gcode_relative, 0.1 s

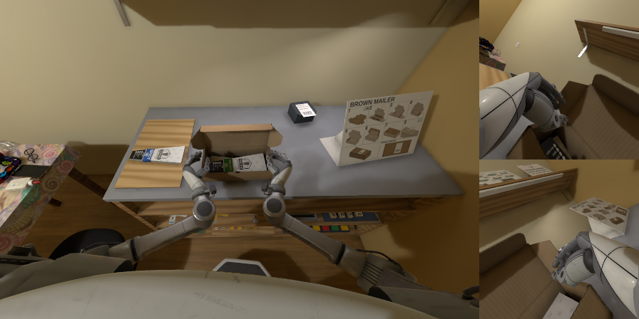R 579 -86 939, 88 46 -16, 48 -84 26, 4, tips 17 41 134, 25 60 135, 7 60 135, -11 61 131. L 539 196 939, 96 -21 -17, -25 -93 -26, 22, tips 15 -31 135, 25 -69 136, 7 -69 136, -12 -69 132. Base. Head 5 53. Camera 127 7 1492, 60 5 -80, 9 -100 0

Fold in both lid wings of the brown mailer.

T1 G91 G1 X0.0 Y0.0 Z0.0 A0.0 B0.0 C0.0 S3.3
T2 G91 G1 X-0.7 Y0.5 Z0.0 A0.0 B0.0 C0.0 S47.4
T2 M100 (index) 0.3 -1.2 0.4
T2 M100 (middle) 0.1 -1.7 0.2
T2 M100 (ring) -0.4 -2.2 -0.2
